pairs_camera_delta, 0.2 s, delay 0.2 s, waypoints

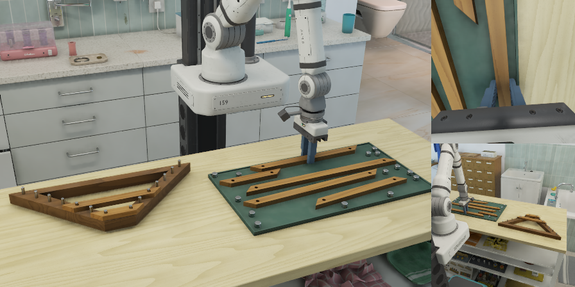R 269 39 1541, 0 89 45, -38 -42 83, 23. Base. Camera 746, 1 -89 -45

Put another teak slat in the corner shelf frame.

position x=-5 y=-13 z=-7 rotation rx=+0.0 ry=+0.5 rz=+0.5 grip=-23 | base forward=+1 left=+0 turn_left=+0.0
